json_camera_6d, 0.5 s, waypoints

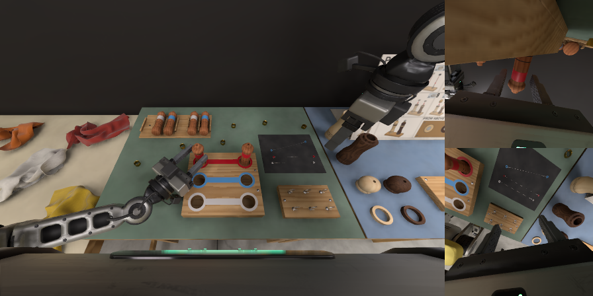R 289 -31 362, 0 57 82, 76 -54 38, 80. L -79 18 462, 61 -65 45, -79 -50 35, 50. Base. Head 0 55. Camera 485, 0 -58 -82
{"right": {"position": [0.289, -0.031, 0.362], "rotation": [-0.654, -0.619, 0.435, 0.756, -0.536, 0.376], "gripper": 0.080}, "left": {"position": [-0.079, 0.018, 0.462], "rotation": [-0.002, 0.575, 0.818, -0.790, -0.503, 0.351], "gripper": 0.050}, "base": [0.000, 0.000, 0.000], "head": [0.000, 0.959]}

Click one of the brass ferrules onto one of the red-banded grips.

{"right": {"position": [0.254, -0.072, 0.456], "rotation": [-0.751, -0.540, 0.380, 0.660, -0.614, 0.432], "gripper": 0.042}, "left": {"position": [-0.110, -0.042, 0.430], "rotation": [0.156, 0.689, 0.708, -0.846, -0.276, 0.456], "gripper": 0.050}, "base": [0.000, 0.000, 0.000], "head": [0.000, 0.958]}
